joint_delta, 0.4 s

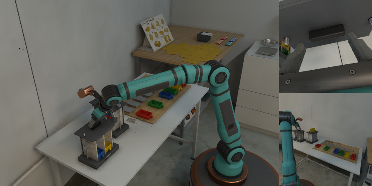R joints -28 13 85 -27 62 57, 823 299 234, 50 -19 -85, 36 93 0, 84. Base. Camera 350 1400 1045, 18 -86 -48, -98 -20 -2

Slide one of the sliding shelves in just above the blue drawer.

R541424583511475462489 B500500500
